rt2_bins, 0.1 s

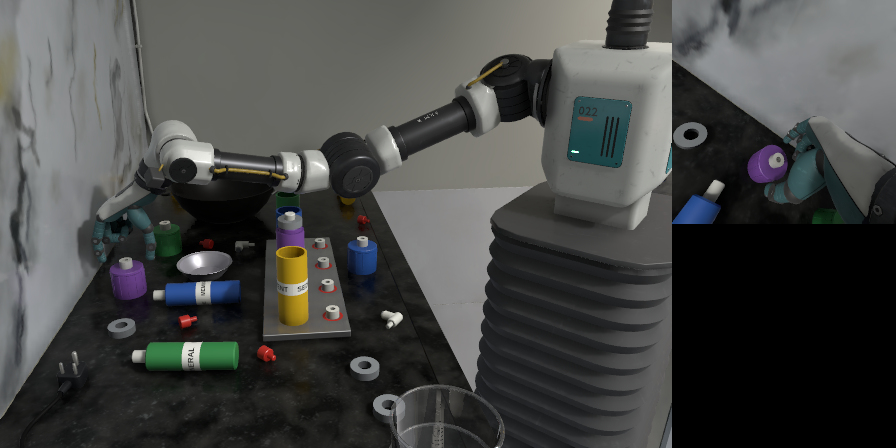R 586 -636 76, 0 0 -100, 72 -69 0, 46, tips 15 5 125, 15 89 126, 6 43 74, -10 40 66, -21 39 59. Base. Camera 1044 241 503, -71 -59 -37, -64 77 0

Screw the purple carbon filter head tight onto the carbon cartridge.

0 128 128 123 129 128 129 149 128 128 128 128 128 128 128 129 129 128 128 129 128 128 129 128 128 128
